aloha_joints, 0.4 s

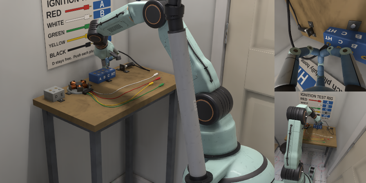R joints -1 19 85 -49 52 -30, 617 -142 877, 32 -59 -74, 59 74 -33, 3, tips 0 -10 133, 7 4 129, -8 7 133. Torso joints 52. Base. Camera -608 1129 1480, 58 -71 -40, -77 -64 1
[-0.012, 0.324, 1.483, -0.857, 0.906, -0.521, 0.02, 0.000, -0.010, 0.133, 0.007, 0.004, 0.129, -0.008, 0.007, 0.133, 0.052, 0.000, 0.000, 0.000]

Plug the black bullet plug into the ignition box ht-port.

[-0.008, 0.342, 1.471, -0.860, 0.898, -0.519, 0.00, 0.000, -0.005, 0.129, 0.007, 0.004, 0.129, -0.001, 0.000, 0.127, 0.052, 0.000, 0.000, 0.000]
